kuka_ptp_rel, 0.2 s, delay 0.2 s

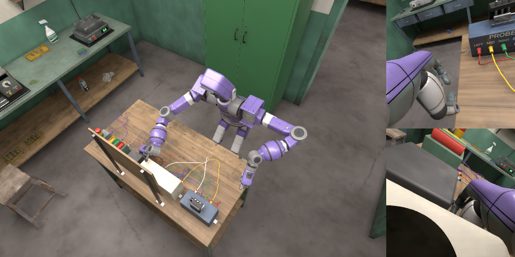R joints 92 34 -75 61 29 -101 119, 608 -378 852, 7 -16 -98, -5 -99 16, 0, tips 16 36 105, 19 56 108, 7 46 63, -10 43 56. L joints 113 97 -100 132 49 -54 79, 422 350 943, 11 -22 -97, -91 -42 0, 9, tips 17 -30 107, 18 -64 108, 6 -44 74, -10 -41 66. Torso joints 425. Base. Camera 1024 564 2427, -43 -40 -81, -60 79 -8

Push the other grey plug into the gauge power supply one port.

R: PTP_REL {A1 0.33, A2 -1.13, A3 0.00, A4 -2.10, A5 -0.20, A6 0.74, A7 -0.60}
L: PTP_REL {A1 -0.01, A2 -0.11, A3 -0.01, A4 -0.10, A5 0.02, A6 0.00, A7 0.01}
L: GRIP(8.9)
